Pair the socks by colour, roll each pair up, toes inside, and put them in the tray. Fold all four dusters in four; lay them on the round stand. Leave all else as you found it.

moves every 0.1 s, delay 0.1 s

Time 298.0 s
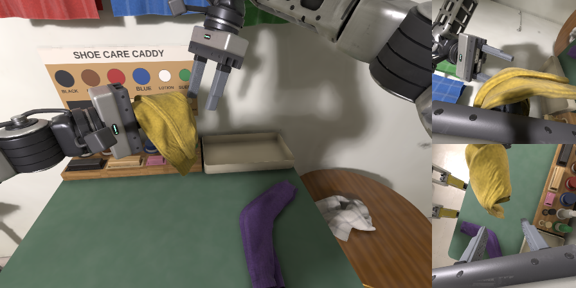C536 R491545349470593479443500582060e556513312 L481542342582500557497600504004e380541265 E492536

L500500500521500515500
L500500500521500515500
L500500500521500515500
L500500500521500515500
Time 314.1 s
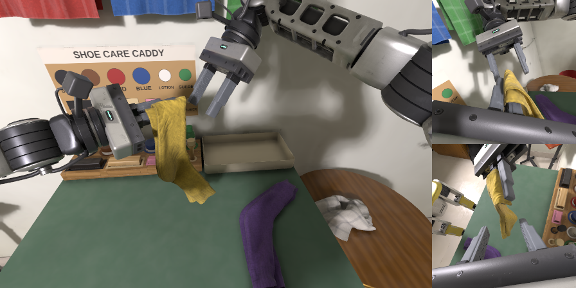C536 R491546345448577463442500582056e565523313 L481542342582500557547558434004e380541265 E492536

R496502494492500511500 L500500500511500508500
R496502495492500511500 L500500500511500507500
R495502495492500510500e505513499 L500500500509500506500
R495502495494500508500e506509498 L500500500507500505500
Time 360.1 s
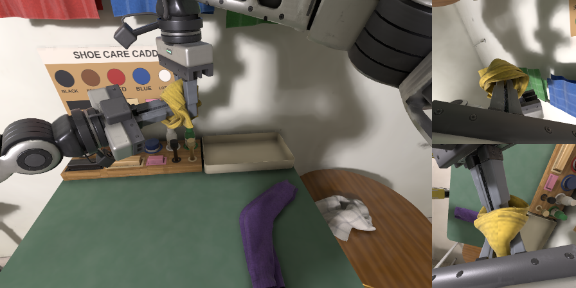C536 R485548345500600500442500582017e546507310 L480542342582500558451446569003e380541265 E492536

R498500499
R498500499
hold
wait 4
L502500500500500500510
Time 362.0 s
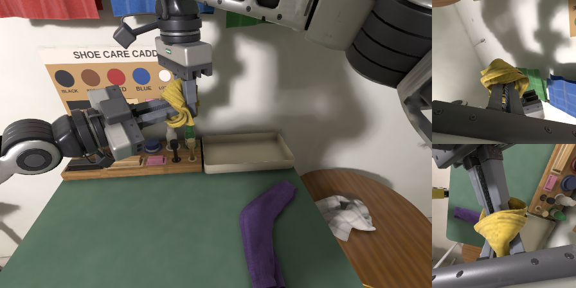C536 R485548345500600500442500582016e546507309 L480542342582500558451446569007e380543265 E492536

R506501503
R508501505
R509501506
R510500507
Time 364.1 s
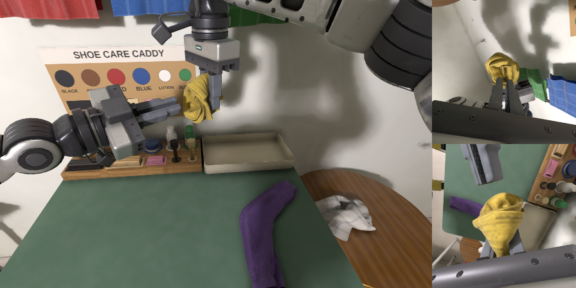C536 R496548353500600499442501582015e552508310 L481542342582500558451446569007e380543265 E492536

R507500504501507501500 L500500500519500514500
R511501505501510502500 L500500500529500521500
R513502507502513502500 L500500500537500526500
R514504508502515502500 L500500500541500529500
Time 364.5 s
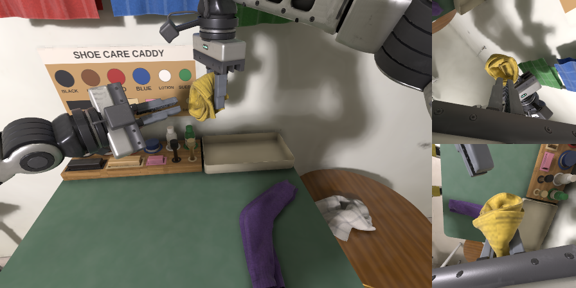C536 R500548355498600501452498588015e555509310 L481542342582500558468417546007e380542265 E492536

R514505509502517502500 L500500500541500530500
R514505509503517503500e516499498 L500500500541500530500
R514506509503516503500 L500500500541500529500
R513507509502516503500 L500500500541500529500
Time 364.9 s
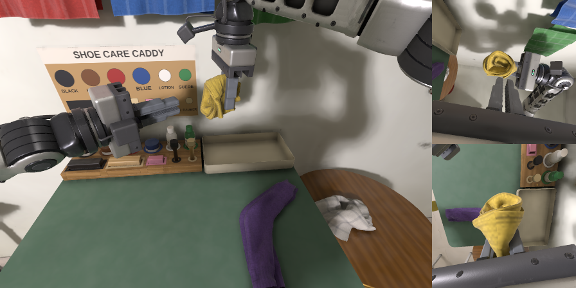C536 R506550359495600506475493597015e562509310 L481542342582500558510402485007e380541265 E492536

R512508510502517502500 L500500500541500530500
R512509510503517502500 L500500500541500530500
R512510510503516503500 L500500500541500529500
R512511510502516503500 L500500500541500529500
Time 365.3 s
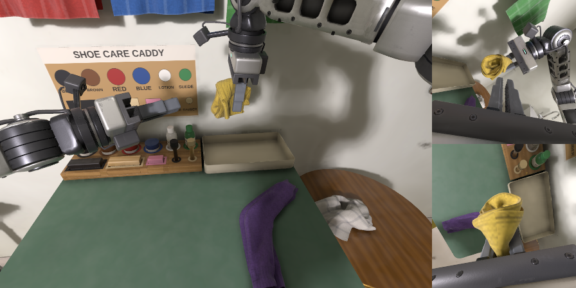C536 R511554363493599511499489599015e567510309 L481542342582500558547442433007e380541265 E492536

R511511510502516503500 L500500500541500530500
R510511510503517502500 L500500500541500530500
R509512510503517502500 L500500500541500529500
R508513510502516503500 L500500500541500529500
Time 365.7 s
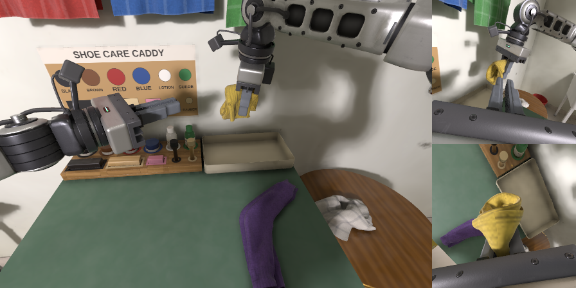C536 R516559367493598517524486596015e572512309 L480542342582500557557515419007e380541265 E492536

R508514511502516503505 L500500500541499529500
R508514510503516502500 L501500500541499529500
R507514510503517502500 L500500500541500530500
R506514510502517503500 L500500500541500530500
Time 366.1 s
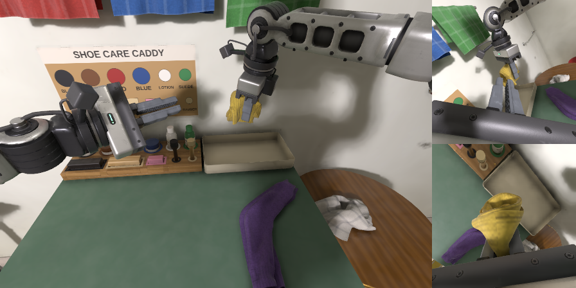C536 R519565371494597522547483587015e574515309 L481542342582500558536579450007e380542265 E492536

R506514510502517503500 L500500500541500529500
R506515510503516503500 L500500500541500529500
R505515510503516502500 L500500500541500530500
R504515510503516502500 L500500500541500530500
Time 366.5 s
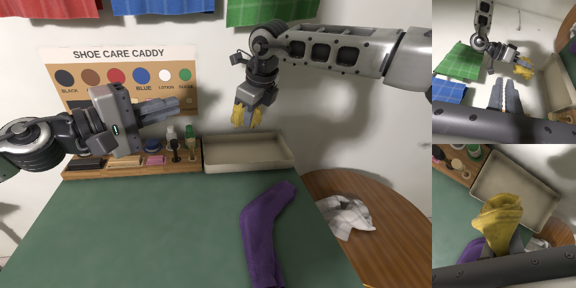C536 R522572376496596527567483572015e575518309 L481542342582500557494599509007e380542265 E492536

R503515510503516502500 L500500500541500529500
R504517510503517500500 L500500500541500529500
R504518511504517498500 L500500500541500529500
R503520511504516497500 L499500500541500529500
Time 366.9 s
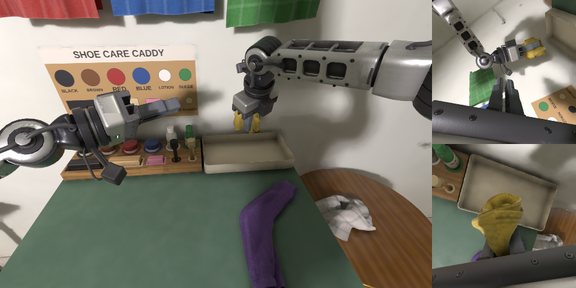C536 R524579380502595531583481553015e573521311 L481542342582500557456564563007e380542265 E492536

R503523511504516497500e484506505 L500500500541500529500e500491500
R502524511504516497500 L500500500541500529500
R502525511504516497500 L501499499544500531500e500497500
R502527512504516497500 L500501500542500531500
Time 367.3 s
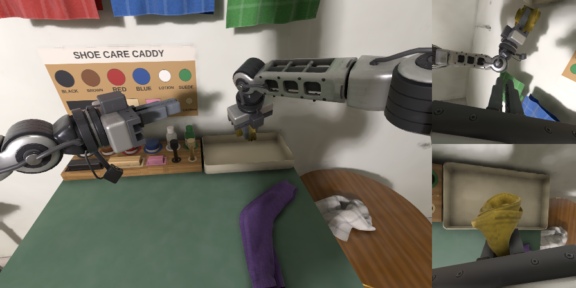C536 R525590386516592535593474528015e563526313 L480542342582499558443483581007e380540265 E492536

R502527512505516497500 L500501500541500530500
R500526511505516498500 L501499499541500529500
R500526510504515498500 L500499499540500528500
R500521509503511498500 L500500500532500523500
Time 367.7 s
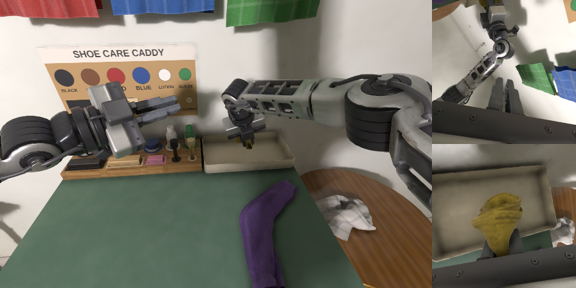C536 R525600390526590535595470506015e554532314 L481541342582500558461426555007e380541265 E492536

R500514506502508498500 L500500501523500517500
R500507503501505499500 L501500500512500509500
L500500500504500503500
hold
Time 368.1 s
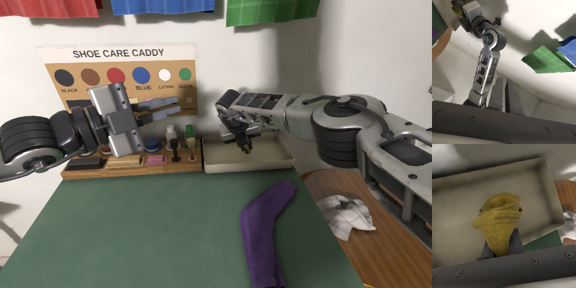C536 R525606392532588534595468496015e545539314 L481541342582500558479407530007e380541265 E492536

hold
hold
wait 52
R500502500
R499504501
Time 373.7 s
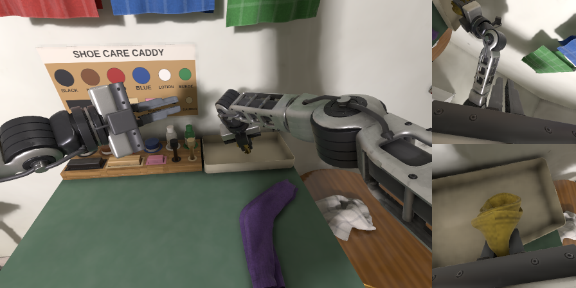C536 R525606392531589534595468496015e545539314 L481541342582500558479407530007e380541265 E492536

R499505501
R499506500
R499506500501500500500
R498505501
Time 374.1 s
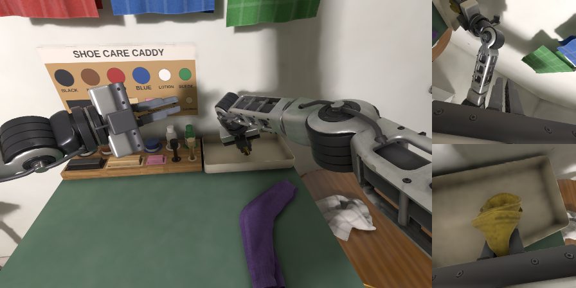C536 R525608392531589534595468496015e543541314 L481541342582500558479407530007e380541265 E492536

R498505501
R497505501
R498505500
R498505500
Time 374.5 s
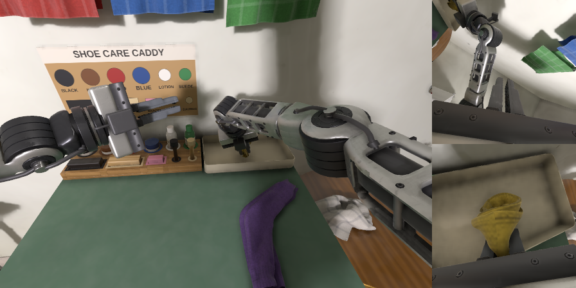C536 R524610393531588535595468497015e541542313 L481541342582500558479407530007e380541265 E492536

R497505501
R496505501
R496504501
R496504501
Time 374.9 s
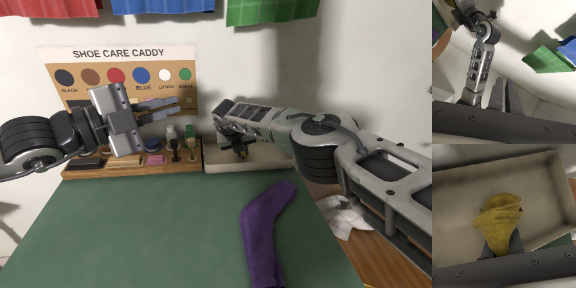C536 R523613393531588535595468496015e538545312 L481541342582500558479407530007e380541265 E492536

R496504500
R496504500
R496503501e483506492
R494502500e480506490
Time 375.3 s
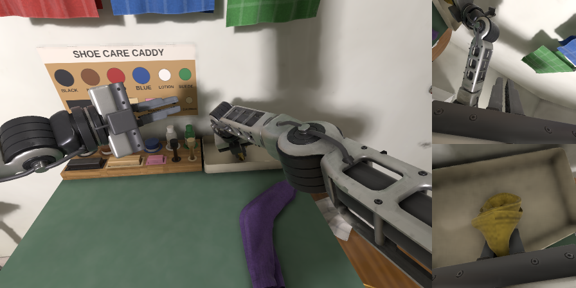C536 R521614393531588535595468496015e533547310 L481541342582500558479407530007e380541265 E492536

R495501499e484506492
Re492504495
R500501499500500500500
hold
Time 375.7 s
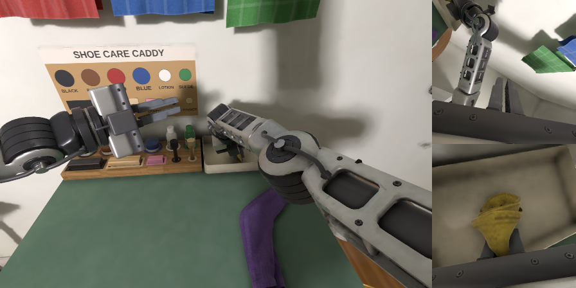C536 R519615393531588535595468497015e527550308 L481542342582500558479407530007e380541265 E492536

hold
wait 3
Re494504497
hold
R500500500
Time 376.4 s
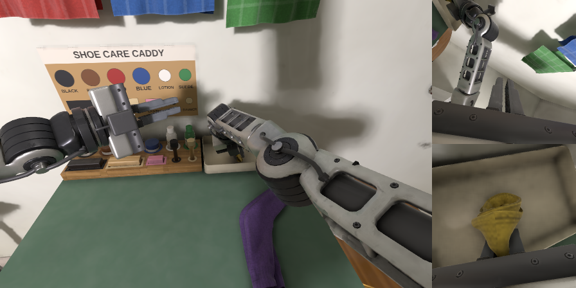C536 R519615393531588535595468497015e526551307 L481542342582500558479407530007e380541265 E492536

hold
hold
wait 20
R498501499e512491507
R497502495500501500500e524482513
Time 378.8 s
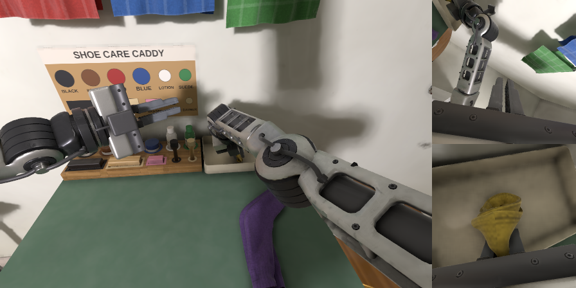C536 R519615393531588535595468497015e528550308 L481542342582500558479407530007e380541265 E492536

R498502492
R496502492
hold
hold
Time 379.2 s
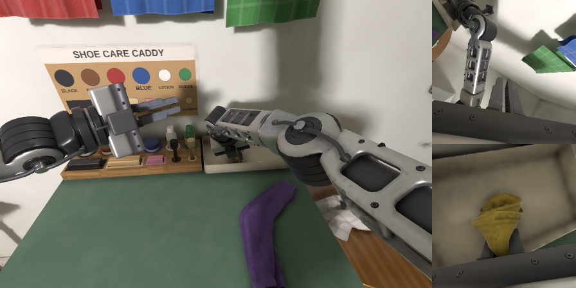C536 R518616391531588535595468497015e534544311 L481542342582500558479407530007e380541265 E492536

hold
hold
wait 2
R500499500500501500540
R500499500500501500540
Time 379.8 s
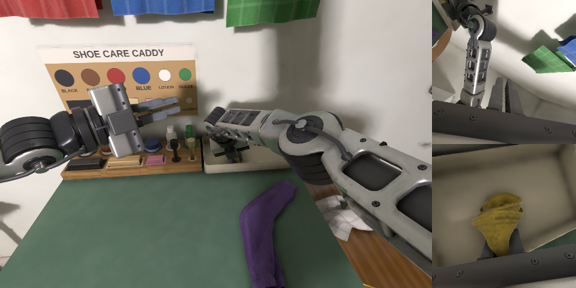C536 R518616390531588535595468496015e534544311 L481542342582500558479407530007e380541265 E492536

R500498499500500500540
R499499499500500500517
R499499499
R498499499
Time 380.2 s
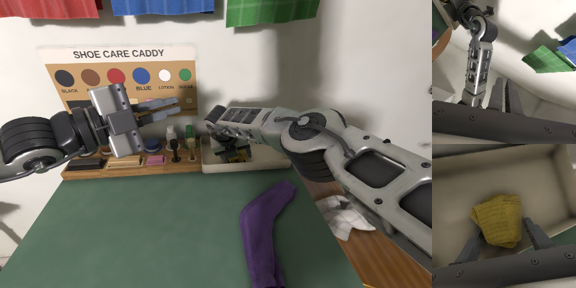C536 R518615390531588535595468496071e535543312 L481542342582500558479407530007e380541265 E492536

R500497499
R501497500
R501497500
R500498500
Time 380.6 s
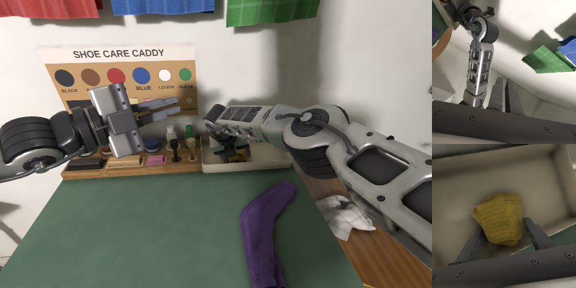C536 R518614390531588535595468496072e535542312 L481542342582500558479407530007e380541265 E492536

hold
hold
hold
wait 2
R497493498500500500518 L500500500506500504540
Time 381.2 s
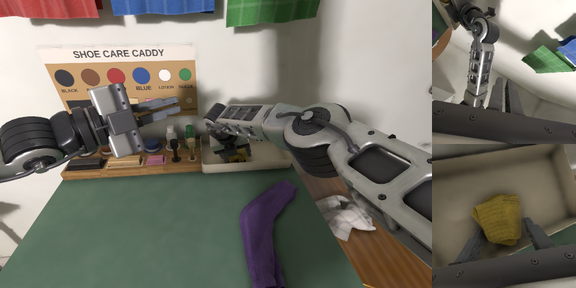C536 R518613390531588535595468496072e536542312 L481542342582500558479407530007e380541265 E492536

R495485497 L500500500513500509540
R493476495 L500500499520500514531
R491472492 L500500500525500518500
R493470489499502501500 L500500500528500520500
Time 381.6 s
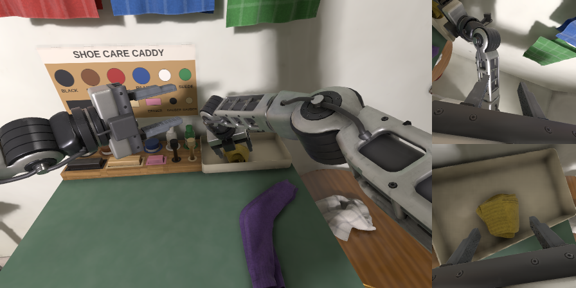C536 R515606388531588535595468496090e537536313 L481542342582500557494400507052e380541265 E492536

R497474487498504502500 L500500500528500520500
R502482486497508504500 L500501500528500520500
R507490485495512505500 L500500500528500520500
R511494485494513506500 L500500500527500520500
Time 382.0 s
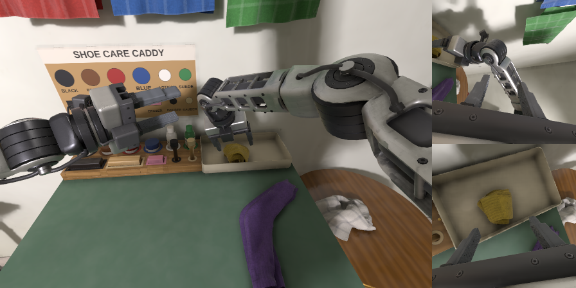C536 R515596382530591528595473486090e543525314 L481542342582499557527412460052e380541265 E492536

R513496484495513507500 L500500500527500520500
R516496483495513507500 L500500500528500520500
R516497481495513507500 L500500500528500520500
R516498482495514506500 L500500500528500520500
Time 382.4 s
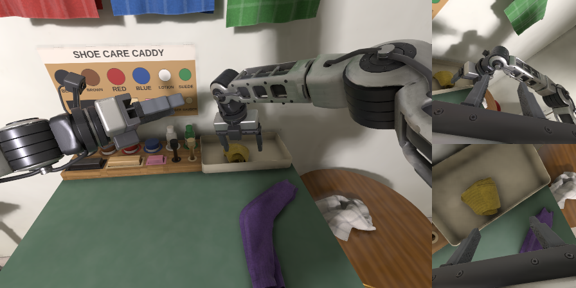C536 R521594375526595517594480471090e551523314 L480542342582500557547442433052e380541265 E492536

R517499481495514506500 L500500500528500520500
R516501481496513507500 L500500500528500520500
R516502481497513507500 L501500500528499520500
R516506481497514507500 L500500500528499520500
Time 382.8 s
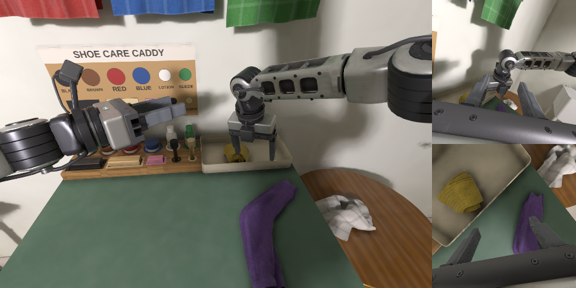C536 R528594366517598506587488452090e566519312 L481542342582500558558498418052e380541265 E492536

R516511480498514507500 L500500500528500520500
R516516479499514506500 L500500500528500520500
R516519479499514506500 L500500500528500520500
R516521480499513506500 L500500500528500520500
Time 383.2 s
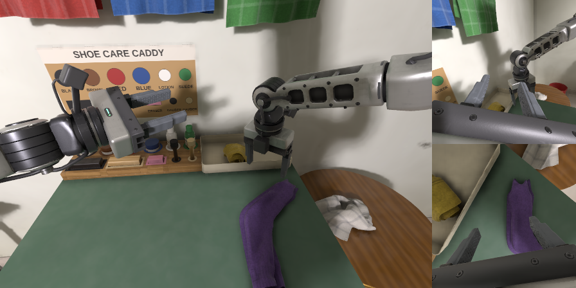C536 R534599358509600502577494436090e576520309 L481542342582500558552542426052e380541265 E492536

R515522481499512506500 L500500500527500519500
R512519484499510505500 L500500500522500516500
R509514488499507503500 L500500500516500512500
R505507494 L500500500508500506500
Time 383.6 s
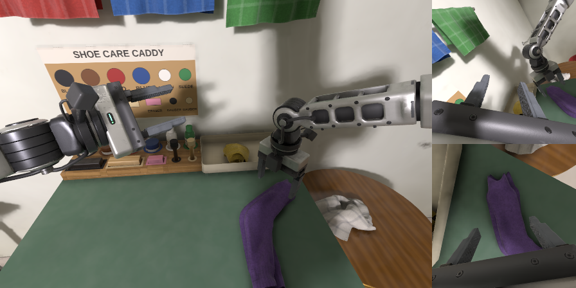C536 R541609350501600500565499424090e588524305 L481541342582500557535579450052e380541265 E492536

R501502499500501501500 L500500500503500502500
hold
R500499500
R500500500
R500502500
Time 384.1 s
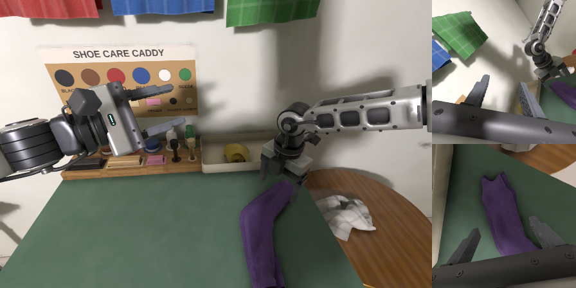C536 R541609349500600500564500423090e589524304 L481541342582500557534581452052e380541265 E492536

R500506500
R500509500
R500512500
R500513501
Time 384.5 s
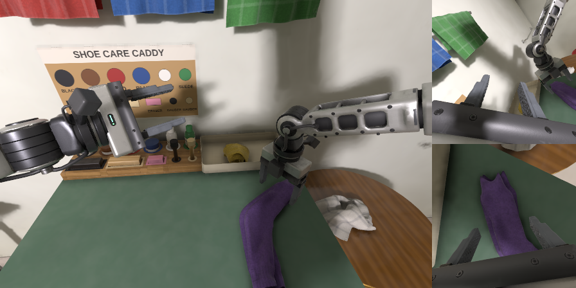C536 R541613349500600500564500423090e588526305 L481541342582500557534581452052e380541265 E492536

R500513501
R500513500
R500512501
R500510501
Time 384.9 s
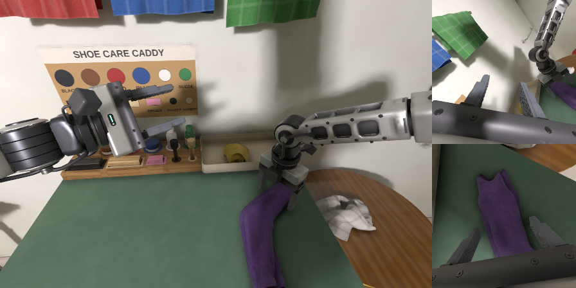C536 R541618350500600500564500423090e587528306 L481542342582500557534581452052e380541265 E492536

R500507500
hold
R500501500
hold
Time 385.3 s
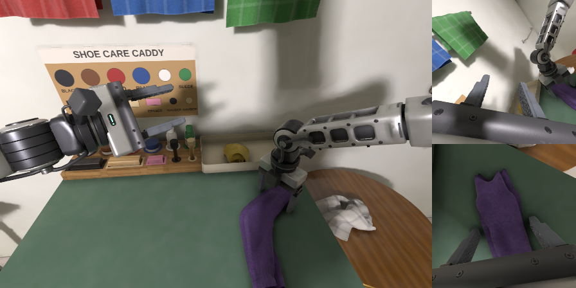C536 R541620350500600500564500423090e586530306 L481541342582500557534581452052e380541265 E492536

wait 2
R500501500500500499497
hold
R500501500500500500497
R500501499500500500497
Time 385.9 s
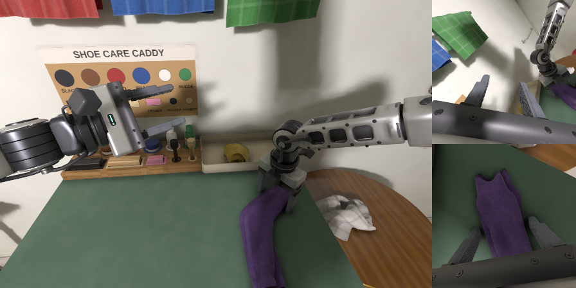C536 R541620350500600500564500423085e586530306 L481541342582500557534581452052e380541265 E492536

R500501499500500500497
R500501500500500500497
R500501500500500500497
R500501500500500500497
